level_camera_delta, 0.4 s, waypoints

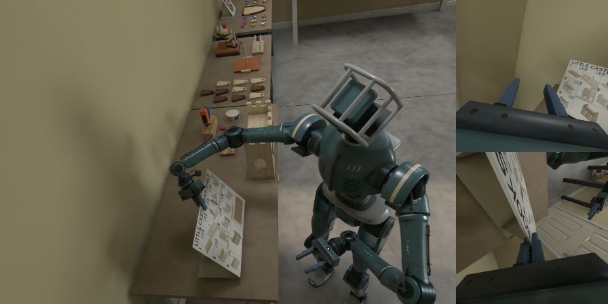R -300 1102 835, 41 78 -47, 86 -50 -7, 3. L 87 1151 567, -91 -6 -41, -41 0 91, 50. Base. Camera 1386, -12 68 72, 99 17 0

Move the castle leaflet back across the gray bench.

R500530500500500499497 L500500500 B500500500
